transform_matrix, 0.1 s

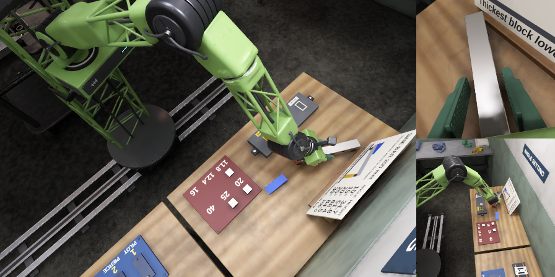R 1086 150 32, 50 49 -71, 70 -72 0, 44. Base. Camera 1021 -315 931, -34 30 -89, 84 53 -14
matrix: 0.508 0.698 0.505 1.086 0.492 -0.716 0.495 0.150 0.707 -0.003 -0.707 0.032; gripper: 0.044
base: 0.000 0.000 0.000

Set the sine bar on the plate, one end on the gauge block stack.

matrix: 0.507 0.697 0.506 1.089 0.492 -0.717 0.494 0.153 0.708 -0.002 -0.707 0.021
